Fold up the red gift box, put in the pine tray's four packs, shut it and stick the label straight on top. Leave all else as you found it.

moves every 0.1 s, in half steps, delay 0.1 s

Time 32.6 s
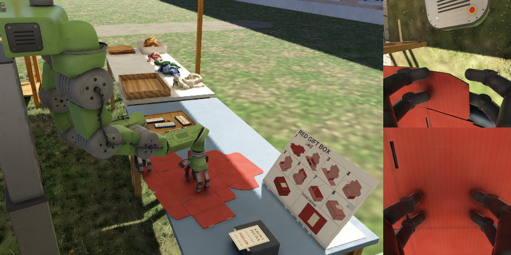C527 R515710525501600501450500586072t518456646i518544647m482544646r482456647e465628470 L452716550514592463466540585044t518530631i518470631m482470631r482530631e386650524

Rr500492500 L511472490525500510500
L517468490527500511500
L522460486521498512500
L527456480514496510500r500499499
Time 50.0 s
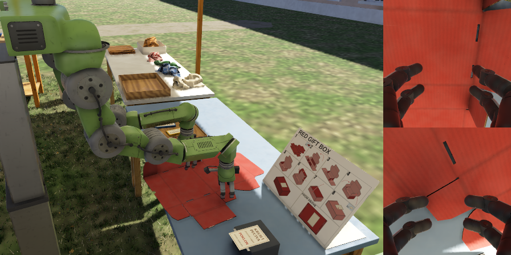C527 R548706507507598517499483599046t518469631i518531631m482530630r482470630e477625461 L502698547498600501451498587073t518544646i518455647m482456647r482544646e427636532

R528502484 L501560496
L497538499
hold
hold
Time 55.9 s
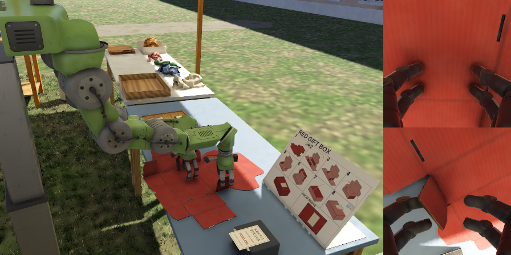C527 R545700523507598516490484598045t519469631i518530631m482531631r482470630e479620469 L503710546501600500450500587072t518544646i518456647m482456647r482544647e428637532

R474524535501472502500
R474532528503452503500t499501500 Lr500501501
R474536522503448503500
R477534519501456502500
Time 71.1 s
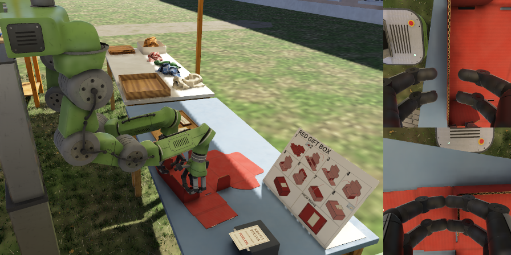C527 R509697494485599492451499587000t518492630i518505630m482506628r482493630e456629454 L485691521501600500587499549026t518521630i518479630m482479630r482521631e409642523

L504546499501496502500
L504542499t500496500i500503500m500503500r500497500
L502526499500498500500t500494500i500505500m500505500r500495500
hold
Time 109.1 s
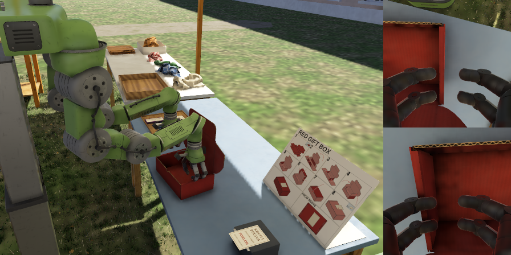C527 R512696519503600498451503587027t518479629i518522630m482522631r482478629e459628464 L483686566500600501449499586029t518523631i518478631m482478630r482523630e413634536

R498526494t500495506
L504502501
hold
Rt500495505
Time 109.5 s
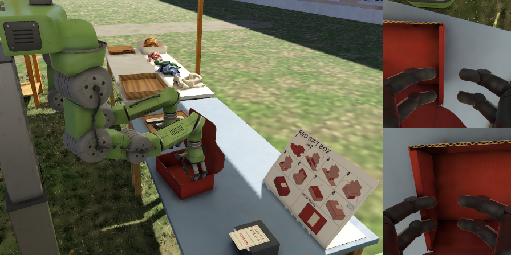C527 R512696519503600498451503587028t518478630i518522630m482522631r482478631e459628464 L483686567500600501449499586029t518523631i518478631m482478630r482523630e414634536

L504500501
hold
hold
R497492492t500495505 L477500519500502500500
R499458485 L450498539500504500500
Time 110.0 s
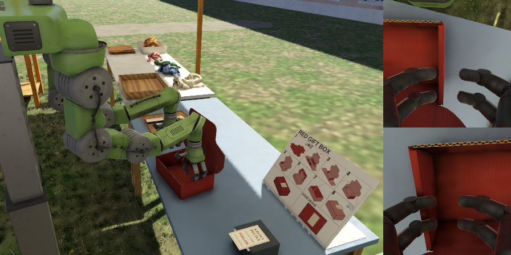C527 R512696519503600498451503587028t518478630i518522630m482522631r482478631e459628464 L483686567500600501449499586029t518523631i518478631m482478630r482523630e414634536

R509440452503496503500t500498502r500499500 L427496556500504500500
R513446411503494501500t500503497r500502497 L411492561500504500500
R516466378503492501500t500504496 L404492564500506500500
R521482363501492502500r500502498 L405492566501506502500
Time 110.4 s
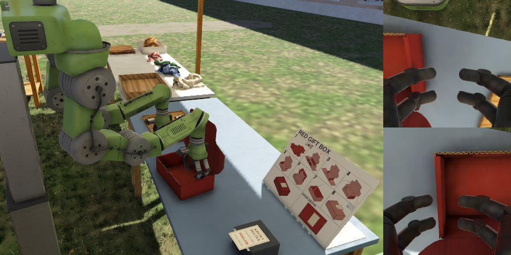C527 R514687510501600499449501586032t518474635i518522630m482522631r482475633e456627457 L470685578501600501452500588029t518523631i518478631m482478630r482523630e405635536

R524494360498492501500t500502498 L408494569501504502500
R527498361498492501500 L412496569503504501500
R527498361498490501500 L422498562503504501500
R525496362497490499500 L436496548501504502500
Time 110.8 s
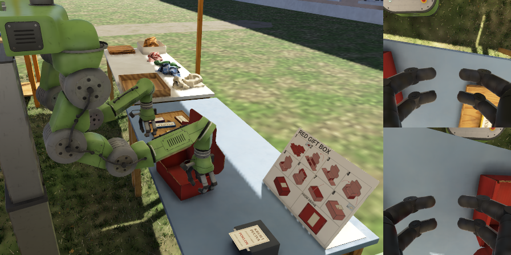C527 R518684481500600500444500583029t518478631i518522630m482522631r482477631e450628446 L451684592501600500455500589029t518523631i518478631m482478630r482523630e398636537

R522494360497492499500e491514476 L461496527e496498508
R522494360497492499500e498510488 L484498510e499504504
R522496371497492499500
R518496390498494501500
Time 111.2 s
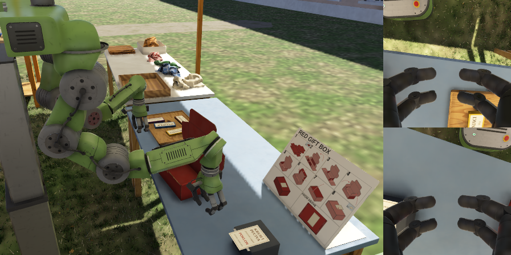C527 R523684453500600501439500579028t518478631i518522630m482522631r482477631e448630440 L442683599501600500457500590029t518523631i518478631m482478630r482523630e397637538

R510496433498496501500
R503498473
hold
hold
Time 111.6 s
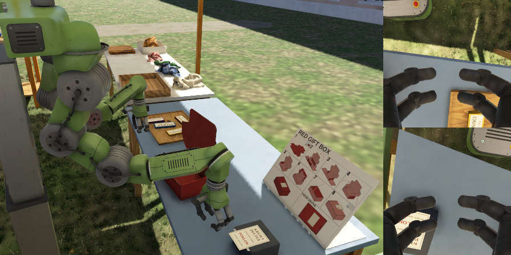C527 R526683438500600501436499577028t518478631i518522630m482522631r482477631e450630438 L442683599500600501457499590029t518523631i518478631m482478630r482523630e397637539

hold
hold
L497498497
R497500497 L495498498
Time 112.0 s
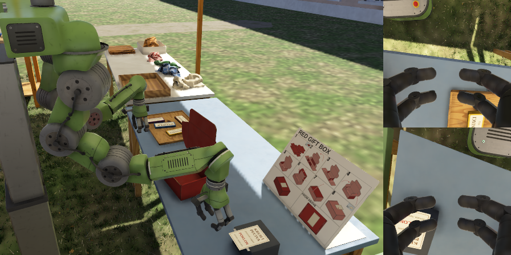C527 R526683438500600500436500577028t518478631i518522630m482522631r482477631e450630438 L442683599500600501457500590029t518523631i518478631m482478630r482523630e397637538

R497498497
hold
hold
hold
R499500498 Lt500501501i500499501m500499501r500501501
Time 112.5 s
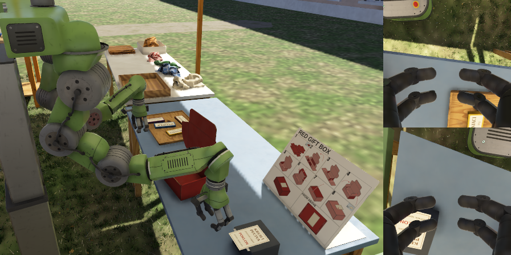C527 R526683438500600500436500577028t518478631i518522630m482522631r482477631e449630438 L441683599500600501457500590029t518523631i518478631m482478630r482523630e397637538

Lt500509509i500490509m500490509r500509509
Lt500525515i500472516m500472516r500527516
Lt500541515i500458515m500458515r500542515
Lt500541507i500463508m500463508r500537508
Li500473500m500474501r500526501
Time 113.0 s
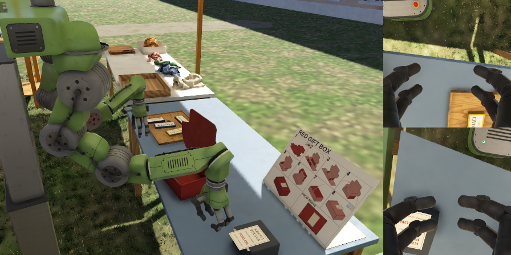C527 R526683437500600500436500577028t518478631i518522630m482522631r482477631e449630438 L441683599500600501457499590094t518555648i518444648m482445648r482555648e397637538

Li500488498r500512498
Lm500495499
Lt500501500
Rt500499501i500501502m500501501r500499501 Lr500501500
Rt500490508i500510509m500510508r500491508
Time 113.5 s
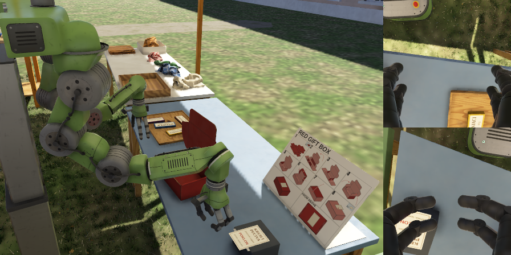C527 R526683437500600500436500577028t518478631i518522630m482522631r482477631e449630438 L441683599500600501457500590126t518574647i518426647m482427647r482573646e397637538

Rt500473516i500528516m500528516r500473516
Rt500457515i500542515m500542515r500458515
Rt500464508i500537508m500537508r500463508
Rt500475500i500526500m500526500r500473500
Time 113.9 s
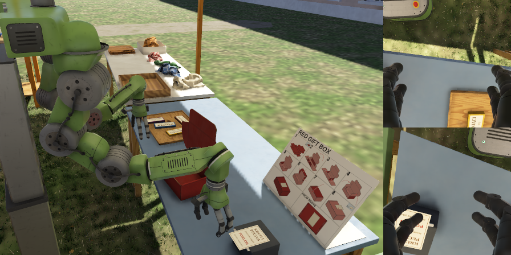C527 R526683437500600500436500577096t518444648i518556648m482555648r482444648e449630438 L441683599500600501457500590126t518574647i518426646m482426647r482574647e397637538

Rt500488498i500512498
Ri500506499m500506499r500494499
hold
B501501499
B503507497
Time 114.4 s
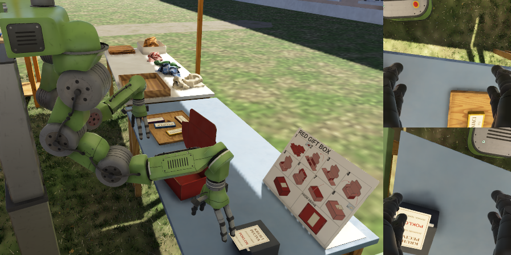C527 R526683437500600500436500577126t518426646i518574646m482574646r482426647e449630438 L441683599500600501457500590126t518574647i518426646m482426647r482574647e397637538

B508517494
L497502503500500500500 B513528491
B518538488
B521546485
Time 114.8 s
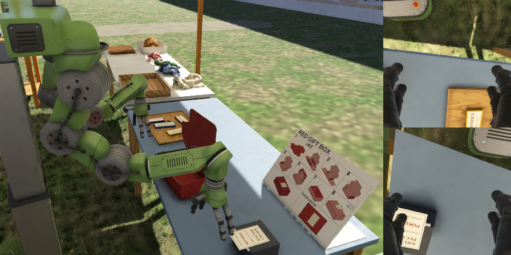C527 R525683441500600501437500578126t518426646i518574647m482574646r482426647e448630444 L443682604500600502458499591126t518574647i518426646m482426647r482574647e397637545

B525552483
B527557481
B529560480
B529561479
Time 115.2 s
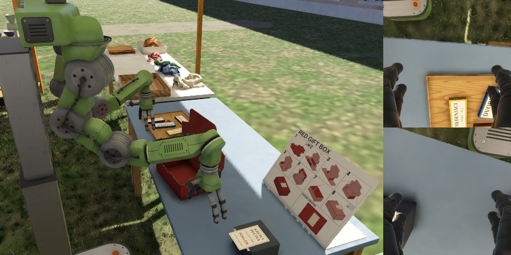C527 R521683460500600500441500581126t518426646i518574647m482574646r482426647e445630465 L448683627500600501462499593126t518574647i518426646m482426647r482574647e399637569

B529560479
B528559480
B526555482
B523549484
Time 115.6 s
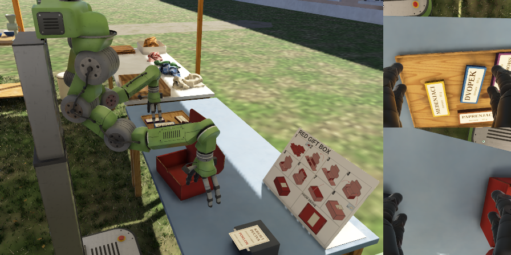C527 R519683480500600500446500584126t518426646i518574647m482574646r482426647e443630490 L455683651500600501468499595126t518574647i518426646m482426647r482574647e403637596

L499496496 B520542486
B515533488
B511523492
B506513496
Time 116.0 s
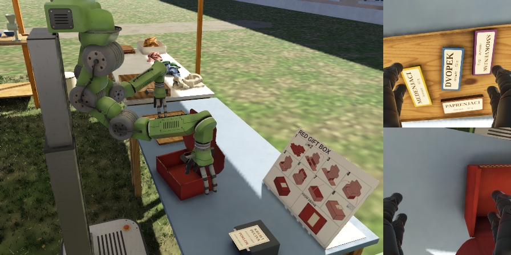C527 R518683496500600499450501587126t518426646i518574647m482574646r482426647e442630508 L461684670500600500472500596126t518574647i518426646m482426647r482574647e407637616

hold
hold
hold
hold
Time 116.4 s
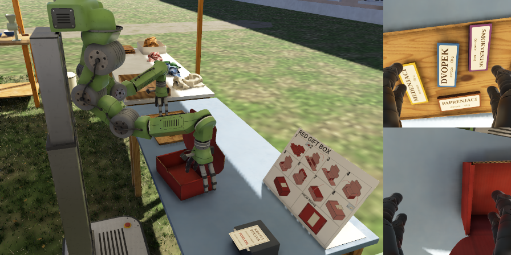C527 R517683498500600500451500587126t518426646i518574647m482574646r482426647e442631512 L463683672500600501473499596126t518574647i518426646m482426647r482574647e408637619

hold
hold
hold
hold
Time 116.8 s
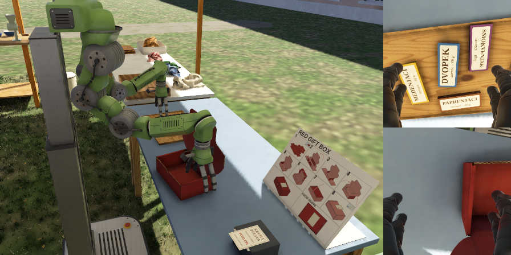C527 R518683498500600500451500587126t518426646i518574647m482574646r482426647e442630511 L463683672500600501473499596126t518574647i518426646m482426647r482574647e408637620

hold
Rt500504500i500498500m500497500r500503500 L497516499t500498500i500503500m500502500r500498500
Rt500509500i500492500m500492500r500508500 L496536501t500492500i500508500m500507500r500492500
Rt500513500i500488500m500488500r500512500 L497546503498502501500t500488500i500512500m500512500r500488500
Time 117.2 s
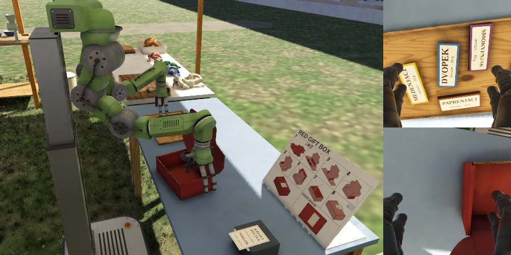C527 R517683497500600500451500587126t518427646i518574647m482573647r482426647e442630512 L463684672500600501473499596126t518573647i518427647m482427647r482574647e408637619

Rt500511500i500489500m500489500r500511500 L497542503t500489500i500512500m500511500r500489500
Rt500508500i500489499m500489499r500511499 L496526501t500492500i500511500m500510500r500489500
Rt500505500i500489500m500489500r500511500 Lt500494500i500512500m500511500r500489500
Rt500504500i500489500m500488500r500511500 Lt500495500i500512500m500511500r500489500
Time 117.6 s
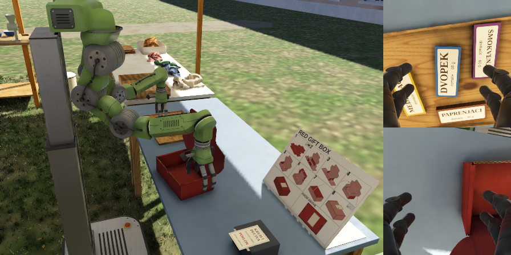C527 R518683498500600500451500587103t518441647i518560647m482559647r482440647e442630511 L462693672500600500474500597103t518560647i518441647m482440647r482560647e407640619

Rt500505500i500488500m500487500r500512500 Lt500495500i500510500m500510500r500489500
Rt500507500i500488500m500488500r500511500 Lt500493500i500505500m500504500r500496500
Rt500508500i500488500m500488500r500511500 Lt500492500i500503500m500504500r500496500
Rt500509500i500488500m500488500r500512500 Lt500492500i500502500m500504500r500497500
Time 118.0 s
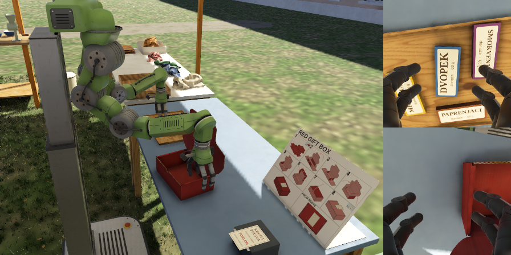C527 R517683498500600500451500587083t518447647i518546647m482545647r482454647e442630512 L462693672500600500474500597084t518553647i518453647m482451647r482548647e407640619

Rt500509500i500488500m500488500r500512500 Li500515499m500514499r500486499
Rt500509500i500488500m500488500r500512500 Lt500502500i500501500m500501500r500499500
Rt500509500i500495500m500495500r500505500 Lt500501500i500501500m500501500r500499500
Rt500512500i500495500m500495500r500505500 Lt500499499i500493500m500495500r500505500
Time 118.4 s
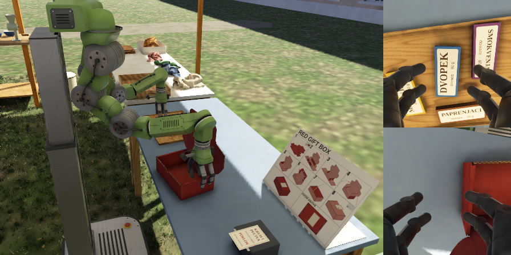C527 R518683498500600500451500587058t518458647i518532647m482531647r482467647e442630511 L462693672500600500474500597069t518546647i518461646m482460647r482540646e407640619

Rt500512500i500497500m500498500r500504500 Li500496500
Rt500503499i500492498m500492498r500508498
Rt500513497i500476493m500477493r500524493 Lt500499500
Rt500501500i500499500m500499500r500502500
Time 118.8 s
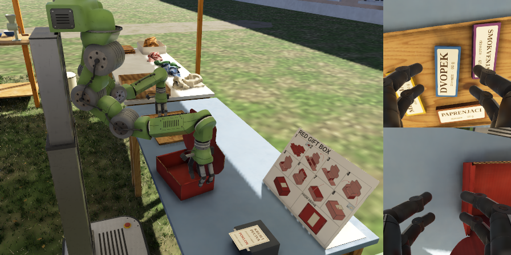C527 R517683498500600500451500587040t518471646i518527647m482526646r482473647e442630511 L462693672500600500474500597074t518545646i518455647m482455647r482544647e407640619

Rt500512498i500488497m500489497r500512497
Rt500497501i500512503m500513503r500488503 L504516501
Rt500498501i500509502 L514546504
Rm500511503 L522568507t500494500i500506500m500506500r500494500
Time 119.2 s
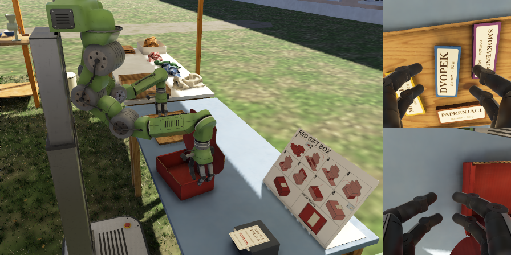C527 R517683498500600500451500587021t518479645i518515644m482516644r482485644e442630512 L462694672500600500474500597074t518545646i518455647m482455647r482545647e407640619

L524574508t500489500i500511500m500511500r500489500
L519558506t500488500i500512500m500512500r500488500
L507528502t500498500i500503500m500503500r500497500
Lt500494499i500510498m500510498r500490498
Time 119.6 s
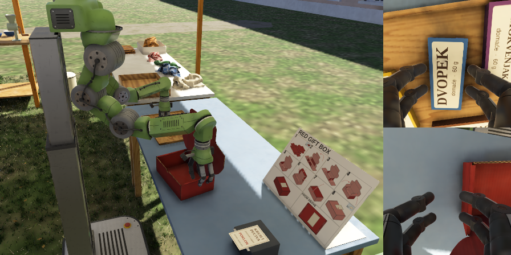C527 R518683498500600500451500587036t518474646i518526647m482526647r482474646e442630511 L467708674499600499474500597056t518535647i518464647m482464647r482536647e411642622

Lt500489498i500517497m500517497r500484497
Lt500485497i500521495m500521495r500479495
hold
hold
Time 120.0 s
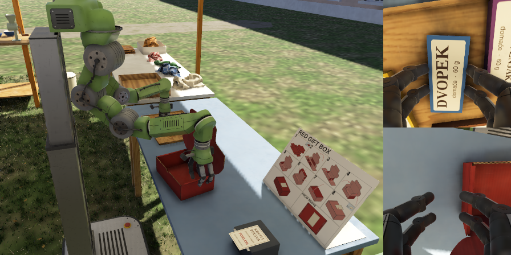C527 R517683498500600500451500587036t518474646i518526647m482526647r482474646e442630512 L467709674500600500474500597051t518534646i518467646m482467646r482534646e411643622

hold
hold
L497464499
L495428498
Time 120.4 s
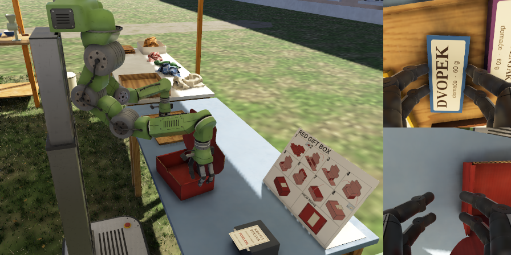C527 R518683498500600500451500587036t518474646i518526647m482526647r482474646e442630512 L467709674500600500474500597050t518533646i518467646m482467646r482533646e411643622

L484398491
L473388478500502500500
L475410441500516500500
L485446399498532501500
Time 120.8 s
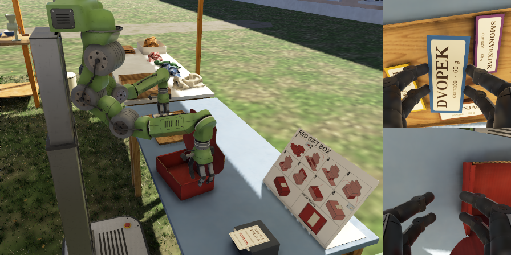C527 R518683498500600500451500587036t518474646i518526647m482526647r482474646e442630511 L465690672501600501474499597050t518533646i518467646m482467646r482533646e408639620

L495476372499540503500
L501492366499542503500
L505498365496544501500e454502467
L505500365496544501500e458502479
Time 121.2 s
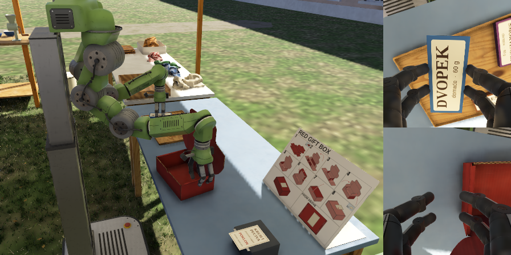C527 R517683497500600500451500587036t518474646i518526647m482526647r482474646e442630511 L463683648500600502500498600050t518533646i518467646m482467646r482533646e398638609

L503500365496544501500e464500489
L502500363498544501500
L502500363497544499500
L504500363496544499500
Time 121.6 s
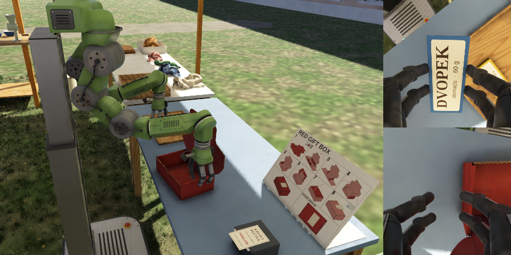C527 R518683498500600500451500587036t518474646i518526647m482526647r482474646e442631511 L464683620500600502531498595050t518533646i518467646m482467646r482533646e390638606

L505500365496544501500
L509500365496544501500
L528498369496546501500
L547496375497546499500
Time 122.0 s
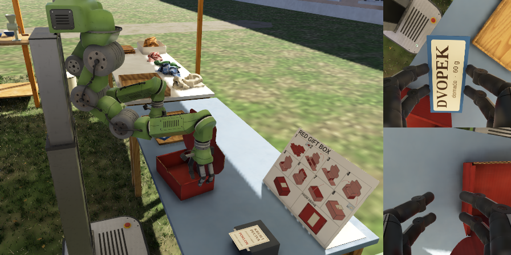C527 R517683498500600500451500587036t518474646i518526647m482526647r482474646e442631512 L466683591500600501559499581050t518533646i518467646m482467646r482533646e392637608

L564494382497544499500
L574496386497542499500
L578496391497532499500
L578496396497520499500
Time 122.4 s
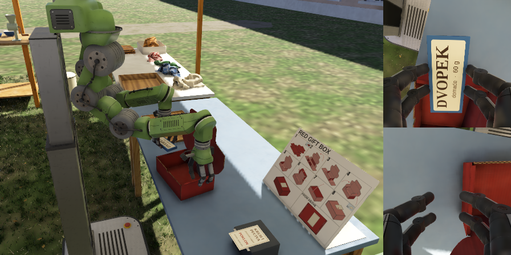C527 R518683498500600500451500587036t518474646i518526647m482526647r482474646e442631512 L478683566500600501582500558050t518533646i518467646m482467646r482533646e411636599

L576498398497510499500
L573506402
L558532420
L541564443
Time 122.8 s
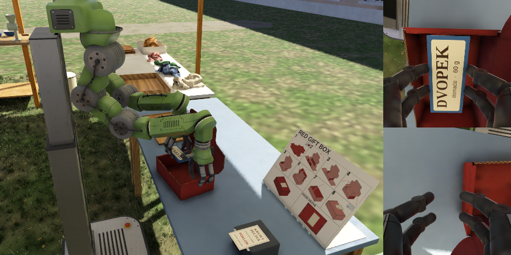C527 R518683497500600500451500587036t518474646i518526647m482526647r482474646e442631512 L495684545499600501587500550050t518533646i518467646m482467646r482533646e430630585

L522590471
L506598492
L496586501
L496564501
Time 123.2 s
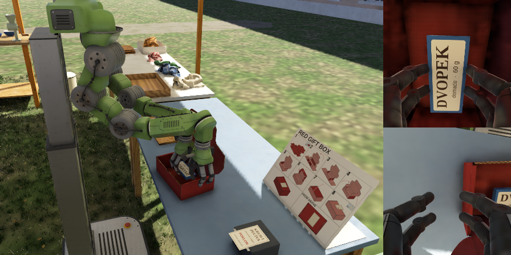C527 R518683497500600500451500587036t518474646i518526647m482526647r482474646e442631512 L501701537499600501587501550050t518533646i518467646m482467646r482533646e437629579

L497534499
hold
hold
hold
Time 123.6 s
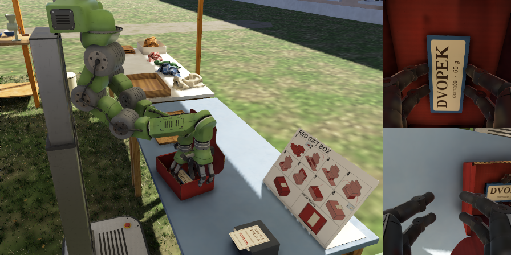C527 R518683497500600500451500587036t518474646i518526647m482526647r482474646e442631512 L501710537500600500587500550050t518533646i518467646m482467646r482533646e438631578

hold
hold
R497498503 L499498503
R498496505
hold
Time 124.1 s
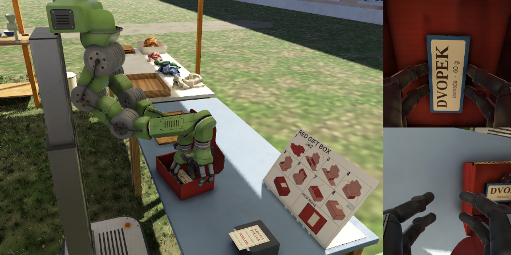C527 R518683498500600500451500587036t518474646i518526647m482526647r482474646e442631512 L501710537500600500587500550050t518533646i518467646m482467646r482533646e437631579

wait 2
Lt500493498i500510498m500510498r500490498
Lt500499500i500501500m500501500r500499500
Lt500501500i500499500m500499500r500501500
Lt500502500i500498500m500498500r500501500
Lt500502500i500498500m500498500r500502500
Lt500503500i500498500m500498500r500503500
Lt500503500i500497500m500497500r500504500
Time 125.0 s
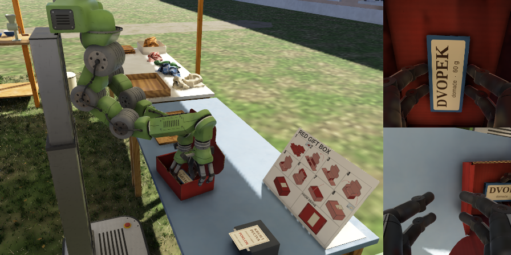C527 R518683498500600500451500587036t518474646i518526647m482526647r482474646e442631512 L501710537500600500587500550056t518536646i518464646m482464646r482536646e437631579

Lt500503500i500497500m500497500r500503500
hold
hold
L497480503m500499500
L497446503
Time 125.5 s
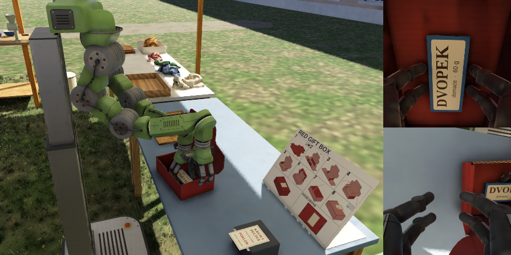C527 R518683498500600500451500587036t518474646i518526647m482526647r482474646e442631512 L501710537500600500587500550062t518539646i518461646m482461646r482539646e437631579

R496498501 L496412501i500499500e493496505
L496388501e497490503
L480396522t500505500i500494500m500494500r500506500
L455424558
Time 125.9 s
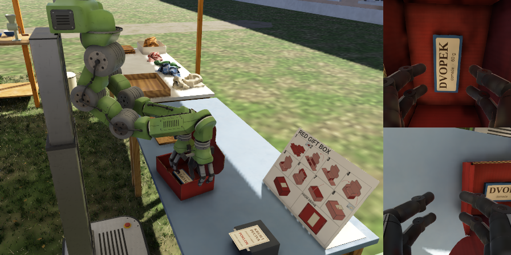C527 R517683498500600500451500587036t518474646i518526647m482526647r482474646e442631512 L500693537501600500587499550062t518539646i518461646m482461646r482539646e435631580

L432460588t500505500
L420482603
L415496607501490504500
L416502609501470504500
